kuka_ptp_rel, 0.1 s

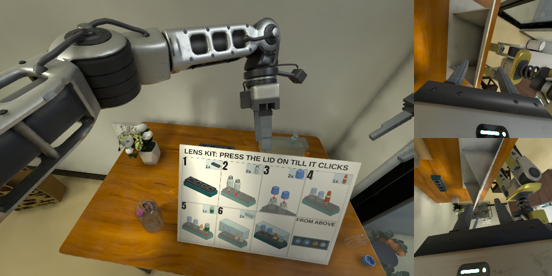R joints 71 77 -62 85 -49 104 88, 374 -355 320, -22 67 -71, -95 -31 0, 50. L joints 96 -8 -95 52 -51 97 -31, 397 -107 295, -51 -14 -85, -86 7 50, 63. Torso joints 442. Base. Camera 121 5 568, 71 4 -70, 6 -100 0

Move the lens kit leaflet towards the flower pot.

L: PTP_REL {A1 -1.15, A2 0.56, A3 -0.56, A4 2.50, A5 -0.70, A6 -2.09, A7 1.00}
